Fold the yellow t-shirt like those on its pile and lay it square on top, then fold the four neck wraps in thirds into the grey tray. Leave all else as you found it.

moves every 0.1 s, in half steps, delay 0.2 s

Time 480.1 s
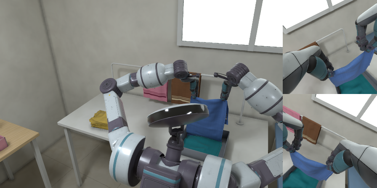C526 R617656541489599512542494591000t521550653i530564655m506563654e678670441 L579660561516599498449506414000t522454654i530436655m506437655e447645558

R522454539 L522454541502498498500
R522454539 L522452539502500496500
R522454539502502498500e485468521 L520452539504500498500e522478495
R520454539504500498500 L520454537504500498500e524478495
R520456535504500498500 L520456533e524480495
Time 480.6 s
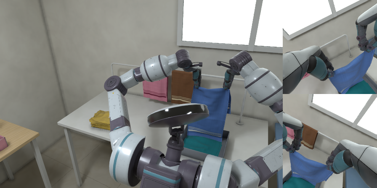C526 R623643552489598514541492591000t521550653i530564655m506563654e674664448 L585647572518598499449508414000t522454654i530436655m506437655e454641558

R518460531 L518462533502500498500
R514468527502500498500 L516468529
R513472523504500498500 L513474525502498498500
R509480519 L509480517
R507484512 L505484512502500498500
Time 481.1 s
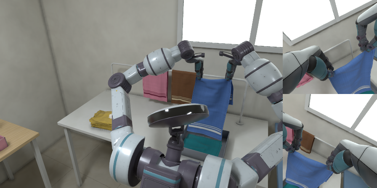C526 R628633561490598515541490591000t521550653i530564655m506563654e670656453 L590637581518598501449510415000t522454654i530436655m506437655e461636557

hold
L500498502
hold
hold
hold
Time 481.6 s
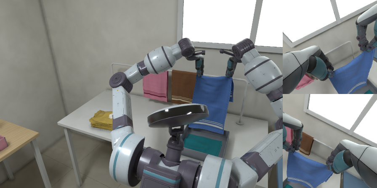C526 R629630563491598516541489590000t521550653i530564655m506563654e668655455 L591634583519598502449511415000t522454654i530436655m506437655e463635557

hold
hold
hold
hold
hold
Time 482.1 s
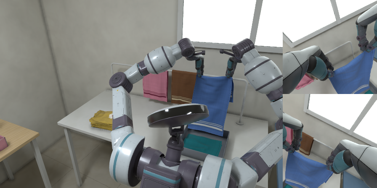C526 R629630563491598516541489590000t521550653i530564655m506563654e668655455 L591634583519598502449511415000t522454654i530436655m506437655e463635557

hold
R500498500
hold
hold
hold
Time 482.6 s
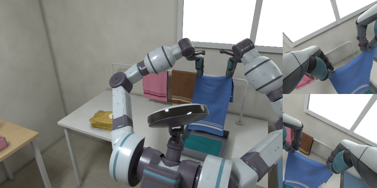C526 R629630563491598516541489590000t521550653i530564655m506563654e668655455 L591634583519598502449511415000t522454654i530436655m506437655e463635557

hold
hold
hold
hold
hold
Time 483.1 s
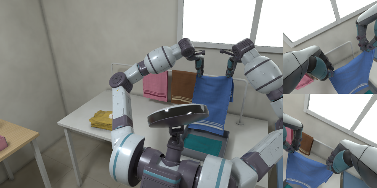C526 R629630563491598516541489590000t521550653i530564655m506563654e668654455 L591634583519598502449511415000t522454654i530436655m506437655e463635557

hold
hold
hold
hold
hold
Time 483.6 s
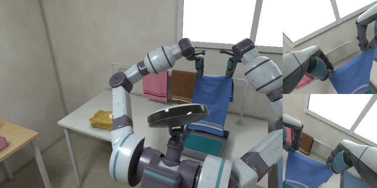C526 R629630563491598516541489590000t521550653i530564655m506563654e668654455 L591634583519598502449511415000t522454654i530436655m506437655e463635557

hold
hold
hold
hold
hold
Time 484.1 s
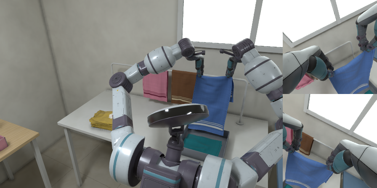C526 R629630563491598516541489590000t521550653i530564655m506563654e668654455 L591634583519598502449511415000t522454654i530436655m506437655e463635557

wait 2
R500504500 L500504500
R500508500 L500508500
R500512500 L500512500
R500514500 L500514500
R500518502 L500518502
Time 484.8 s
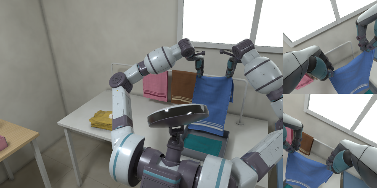C526 R629631563491598517541489590000t521550653i530564655m506563654e669655455 L591635583519598502449511415000t522454654i530436655m506437655e462635557

R500520502 L500520502
R500522500 L500522500
R500522498 L500520498
R498520496 L498520496e490500499
R494518492 L494520492e488500499
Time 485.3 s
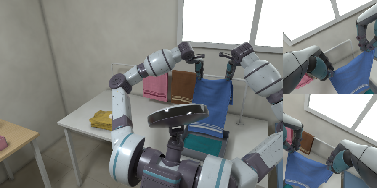C526 R629636563491598516541489590000t521550653i530564655m506563654e670658454 L591640583519598502449511415000t522454654i530436655m506437655e461638558

R491516485 L491516485
R489516481 L489516479
R489514479 L489512479
R489510479 L489510479500500502500
R489508479498500500500e507498484 L489508479498500502500
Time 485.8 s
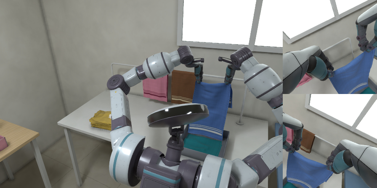C526 R627641560491598517541489590000t521550653i530564655m506563654e672662452 L589645580519598502449512415000t522454654i530436655m506437655e458639558

R487508479 L489508477
R487508477498500502500 L487506479
R489506477498500502500 L487506479
R489508479 L489508479498500502500
R489508481 L491510477
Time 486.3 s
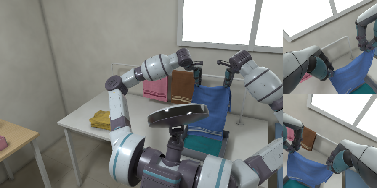C526 R624643554491598516541489590000t521550653i530564655m506563654e674662448 L586647574519598501449511415000t522454654i530436655m506437655e455641558

R489510481498500500500 L491510479498500502500
R491512481 L489512481e488498497
R489514481498500502500 L489514483
R491514483 L489514483498500500500
R491514485 L493516486
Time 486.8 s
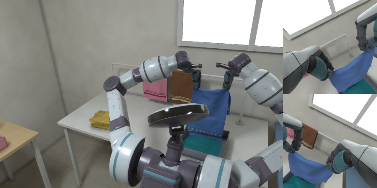C526 R621646550491598515542490590000t521550653i530564655m506563654e675664446 L584650569518598500449509414000t522454654i530436655m506437655e452641558

R493514488498500500500 L493514488498500502500
R495514490 L495512490
R494512492498500502500 L494510492
R496508494 L496508494
R496506496 L496506496
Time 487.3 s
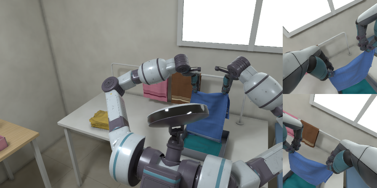C526 R619650545490598514542491590000t521550653i530564655m506563654e676666444 L581654565517599499449508414000t522454654i530436655m506437655e450642558

hold
hold
hold
hold
hold
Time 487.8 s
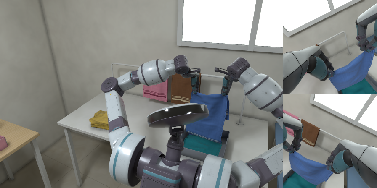C526 R618651544489598513542492590000t521550653i530564655m506563654e677667443 L580655564517599499449508414000t522454654i530436655m506437655e449643558

hold
hold
hold
hold
R498504496 L498504496
R496508492 L496508492
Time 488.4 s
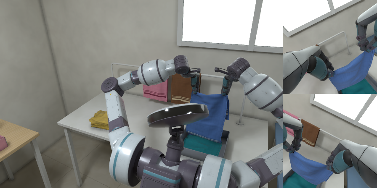C526 R618651544489598513542492590000t521550653i530564655m506563654e677667444 L580655564517599499449508414000t522454654i530436655m506437655e449643558

R497512490 L495512490
R495516488 L495516488
R491520483498500500500 L493522484498500500500
R489524481 L489526481498500502500e486502497
R487528479 L487528479
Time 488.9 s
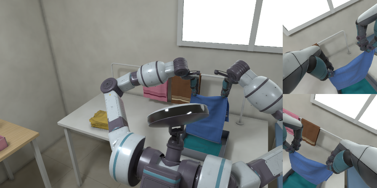C526 R617654541489598513542492590000t521550653i530564655m506563654e677668442 L579658561517599499449508414000t522454654i530436655m506437655e448644558

R485532475498500502500 L487530475
R487532475e507508480 L487530475498500500500
R487532475 L485532475
R485530475498498500500 L485532475498500502500
R485532475 L485532475
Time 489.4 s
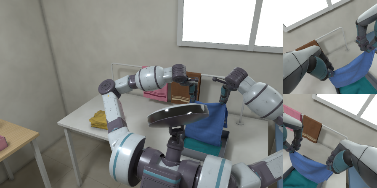C526 R614662536489599512542494590000t521550653i530564655m506563654e679672438 L576665556517599498449507414000t522454654i530436655m506437655e444646557

R487532475498500502500 L487530475498500502500
R487532475 L487530475
R487530475498500502500 L487532475498500502500
R485530475 L485532475
R485530477496500500500 L485530475498502502500e486504497
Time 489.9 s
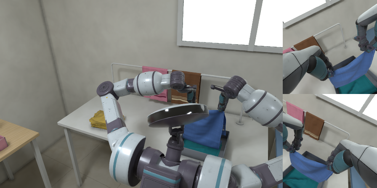C526 R610671528488599511542495591000t521550653i530564655m506563654e681676433 L572675548516599497449505414000t522454654i530436655m506437655e441650558

R485532475 L485530475
R485532475498500502500 L485530475498500500500
R487532475 L487532475
R487530475 L487532475498500502500
R485530475498500500500 L485532475496500502500
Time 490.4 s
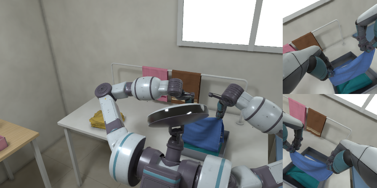C526 R606679521487599510542496591000t521550653i530564655m506563654e683680429 L568683541515599495449504414000t522454654i530436655m506437655e438652557

R485530475 L486532473
R485530477496500502500e505506484 L485530475498500502500
R487530477 L487528477
R489526479 L489526479
R491522483 L491522483e494500498
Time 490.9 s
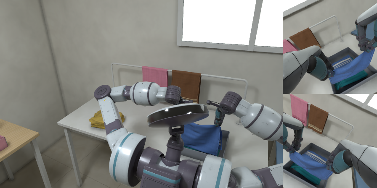C526 R602688515487599508542498591000t521550653i530564655m506563654e684683425 L564692534514599493449502414000t522454654i530436655m506437655e436656558

R491518485 L491518485
R493512488 L493512488
R494508492 L496510492498500502500
L498506496
R500502500
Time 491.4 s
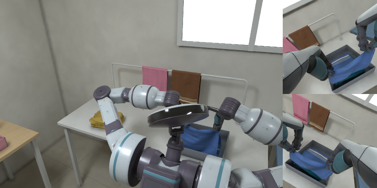C526 R599693510487599508542498591000t521550653i530564655m506563654e684685423 L562697530514599493449501414000t522454654i530436655m506437655e434657557

hold
hold
hold
hold
hold
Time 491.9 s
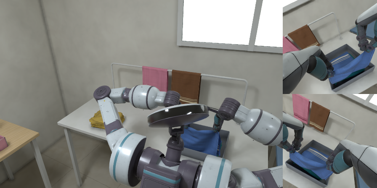C526 R599693510487599508542499591000t521550653i530564655m506563654e684685423 L562697530513599493449500414000t522454654i530436655m506437655e435657557

hold
L500500500500500498500
hold
R500502500 L500502500
R502506502 L500504502
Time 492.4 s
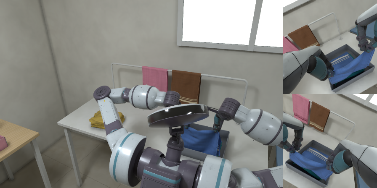C526 R599693510486599508542499591000t521550653i530564655m506563654e684685423 L562697530514599493449501414000t522454654i530436655m506437655e434657557

R502510504498500502500 L502510504
R502514506 L502514506500500502500
R502518508 L502516508498498502500
R503520510498498500500 L501518510
R505522514 L503520512
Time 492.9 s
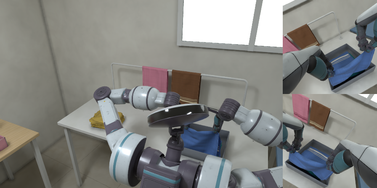C526 R600696511486599507542500591000t521550653i530564655m506563654e684686422 L562700531513599492449500414000t522454654i530436655m506437655e434658558

R509522521 L507522516498500502500
R511524525498500502500 L509522523
R512522527498498502500 L513522525498498500500
R512522527 L513522525
R512524527e498510500 L511520525498498500500e504508502
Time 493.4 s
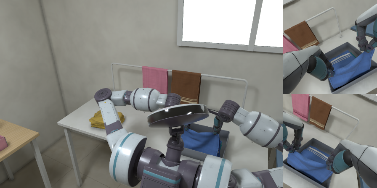C526 R601701515485599505541502591000t521550653i530564655m506563654e684690423 L563704534512599491450498414000t522454654i530436655m506437655e435662559

R513524525498500502500e500508498 L511520525e502506502
R513524525 L511522523
R513524525500498500500 L511524523498498500500
R513524525500498500500 L511522525
R513524525 L511522525500498502500
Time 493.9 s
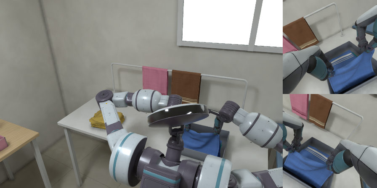C526 R605707522484599503540504592000t521550653i530564655m506563654e683693424 L566710541512599489451497413000t522454654i530436655m506437655e436665559

R513524525500498502500 L511522523
R513524525498498502500 L511522523498498500500
R513524525 L511522523
R511524525 L511522525
R513526525500498500500 L511524523500498500500e508506502
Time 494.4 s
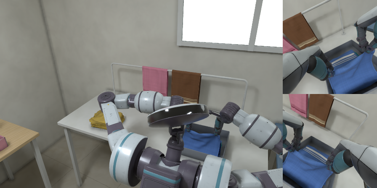C526 R608715530483599501538506592000t521550653i530564655m506563654e683698425 L570717548512599488453495412000t522454654i530436655m506437655e438669561

R513526523 L513522523498498502500
R513524523498500500500 L513522523
R513524525498500500500 L511522523
R512524527500498502500 L511522523500498500500
R513526525500498502500 L511524521498498500500
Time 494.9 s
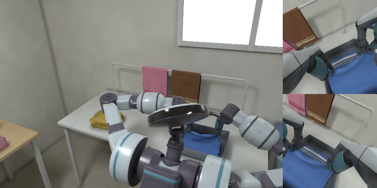C526 R611721536483599499537507592000t521550653i530564655m506563654e682701427 L573723553511598486453493412000t522454654i530436655m506437655e440672561

R513526523e498508504 L513524523
R513524523498500500500e498504508 L511522523500498500500
R513524525e498506508 L511522523498498500500
R513524525500498500500 L511524523
R513526523500498500500 L511524523
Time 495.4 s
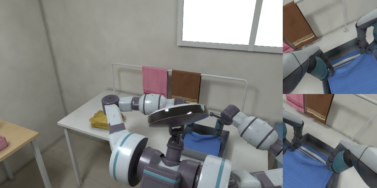C526 R615728543482598497536509593000t521550653i530564655m506563654e681704429 L576729560511598485455492411000t522454654i530436655m506437655e442675562

R513526523 L513522523500498500500e512504503
R511526523500500500500 L513524521
R513526523498498502500 L511522521500498500500
R513526523 L509524521498498500500
R511522523 L511522523
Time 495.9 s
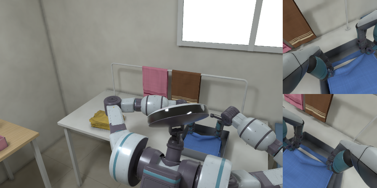C526 R618735549482598496535510593000t521550653i530564655m506563654e679706431 L579736566510598484456490411000t522454654i530436655m506437655e445678563

R511520521 L509520519
R509518517 L507516516
R507516512500500500500 L507514512500498500500
R505514510 L507512510
R506510508 L506508508
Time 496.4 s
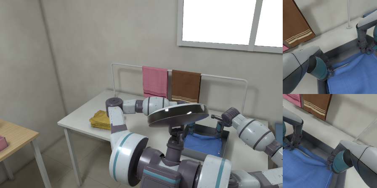C526 R621741555481598495534511593000t521550653i530564655m505563654e678709433 L581741571510598483456489411000t522454654i530436655m506437655e447681564

R504508506 L502506504500500500500
L500502502
hold
hold
R500500500500498500500
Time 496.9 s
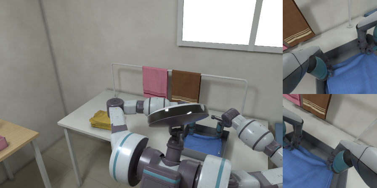C526 R622743556481598495534511593000t521550653i530564655m506563654e677710434 L582743573510598483457489410000t522454654i530436655m506437655e449682564

hold
hold
R500500500502502498500 L502500502502502500500
R502500500504504498500 L504502504504504498500
R502502500506504496500 L504502506506504496500
R502502502508506496500 L504504508508504496500e492498500
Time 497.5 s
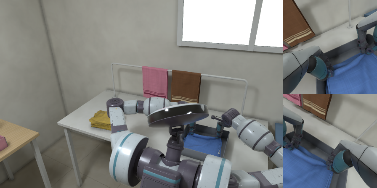C526 R622743556481598495533511594000t521550653i530564655m505563654e677711434 L582743573510598483457489410000t522454654i530436655m506437655e449682564

R500502502510506497500 L504504508510506497500
R500502502510506495500e503500490 L506502508510506495500
R500502500508504496500 L504500508508504496500
R500502500506504496500 L504502506506504496500
hold
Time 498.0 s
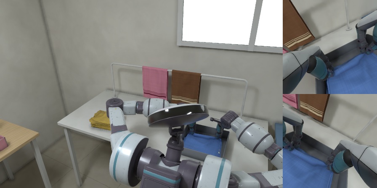C526 R622744557484599503538503592000t521550653i530564655m505563654e678712432 L584744575512599490452497412000t522454654i530436655m506437655e447683564

L500502502
hold
hold
hold
hold
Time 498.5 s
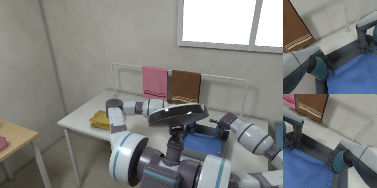C526 R622744557486599507540499591000t521550653i530564655m506563654e678712431 L584744576514599493450501413000t522454654i530436655m506437655e447683564

R498502498t501508497i499495498m500502500 L500500498t500488496i500507497m500500498
R498500498502500500500t501497499i500505500m500509501 L498500498502500500500t500499498i500496499m500492499
R498500498t500490500i500512500m500513501 L498500498t499506499i500489500m500488500
R498498496502500498500t501488501i500515501m500512501 L498500496502500500500t499508500i499485501m500487501
Ri500510499 L498500496502500498500i500490500m500492501
Rt500497500i500503499 Li500497499m500497500
R500500498502500500500 L498498498
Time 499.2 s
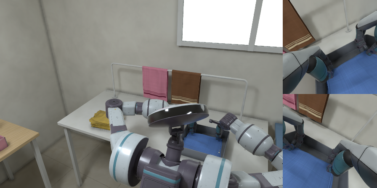C526 R622744557487599508540498591012t521542653i530574655m505575654e678712430 L584744576514599494451502413012t521458653i530426655m506426654e446683564

R500498498 L500498500502500500500
R500498498502500498500 L500498500
R500494500 L500496500
R500492500498500500500 L500490500
R500484502498500502500 L500484500498500500500
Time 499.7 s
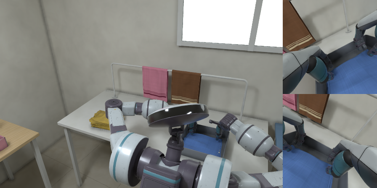C526 R622743556488599510540496591018t521539653i530577654m505577655e678712429 L584743575515599496450504413018t521461653i530423654m506423654e446683563

R500480502498500502500 L500478502
R500474500498500502500 L500474502496500502500
R500472500496500502500 L502470502
R502470502496500502500 L502470500496500502500e508478500
R502470504496500504500 L502472500494500504500
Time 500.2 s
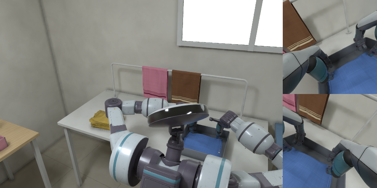C526 R622739556487599508541498591018t521539653i530577654m505577655e678711431 L584739576515599494451502413018t521461653i530423654m506423654e446682563

R500470502494500504500 L502470502492500504500
R502470502490500505500 L502470504492500504500
R502468504490502505500 L502468506492500504500
R502468504492502506500e499476520 L502466504490500505500
R502466504492502506500 L502464504490500505500e510474501
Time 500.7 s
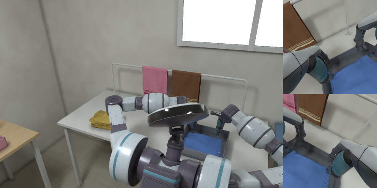C526 R622732557484599504540503591018t521539653i530577654m505577655e678706435 L584732576513599489451497413018t521461653i530423654m506423654e447677564

R502462504492502506500 L502464506492500504500
R504460504492500506500 L502462508492500504500
R502462504490500505500 L502462506490500505500
R504460506490502503500 L502458508490500505500
R504458506492502504500 L502460506490500503500
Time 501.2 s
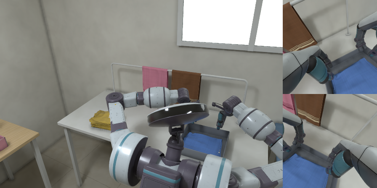C526 R622722557479598496542513590018t521539653i530577654m505578655e677700440 L584722577509598481451487414018t521461653i530423654m506423654e450671564

R504458506492502506500 L502456506490500503500
R504456504492502506500e497488514 L502454508492500504500e516474499
R502460504492500504500e495476522 L504460508492500504500
R502466504492500504500e495474520 L502468506494500504500
R502478504 L500480504
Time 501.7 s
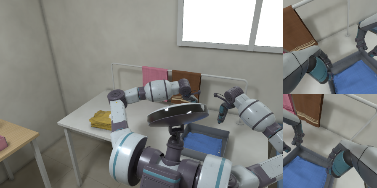C526 R623711559474596488542522588018t521539653i530577654m505578655e676695446 L585711578505596472452477415018t521461653i530423654m506423654e454666564

hold
hold
hold
hold
L500500500 B500504500
B500510500
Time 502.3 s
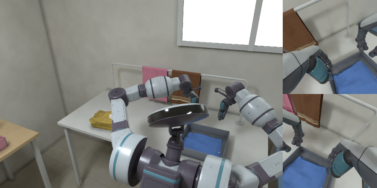C526 R623705559472595484542527587018t521539653i530577654m505578655e675691449 L585705579503595469452474416018t521461653i530423654m506423654e455664564

R496500502 L498500502498500500500 B500517500
B500524501
B500529501
B500532500
B500533500
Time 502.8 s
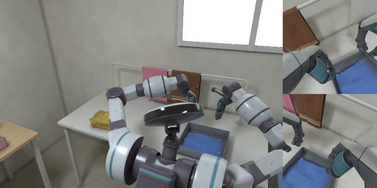C526 R618705562472595484541527587018t521539653i530577654m505578655e669692452 L579705582503595468452473416018t521461653i530423654m506423654e450664567

B500533500
B500531500
B500528500
B500523501
L502500498 B500516500
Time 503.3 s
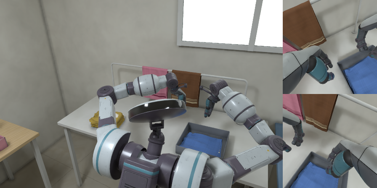C526 R603705570472595484541527587018t521539653i530577654m505578655e653691461 L565705590503595468452473416018t521461653i530423654m506423654e434664575

B500509500
hold
hold
hold
hold
